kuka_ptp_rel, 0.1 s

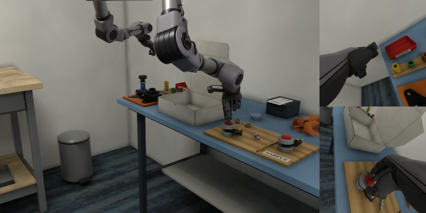R joints -35 23 110 38 -40 -40, 260 -336 892, 5 -10 -99, 81 59 -2, 24, tips 15 26 124, 22 66 126, 5 63 126, -11 40 66, -27 38 59. L joints 21 19 73 22 -58 -7, 592 425 1007, 0 0 -100, -100 0 0, 0, tips 55 -91 68, 30 -143 97, 5 -40 64, -20 -145 97, -44 -122 85. Torso joints 677. Base. Camera -855 -1005 1342, 69 66 -30, 69 -73 -1

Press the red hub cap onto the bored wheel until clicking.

R: PTP_REL {A1 0.27, A2 0.10, A3 -0.06, A4 0.44, A5 -0.50, A6 0.08}
R: GRIP(14.7)
R: SET_thumb({thumb_x 0.0, thumb_y 0.9, thumb_z 0.0})
R: SET_index({index_x -0.2, index_y -2.0, index_z 0.1})
R: SET_middle({middle_x 0.0, middle_y -1.7, middle_z 0.0})
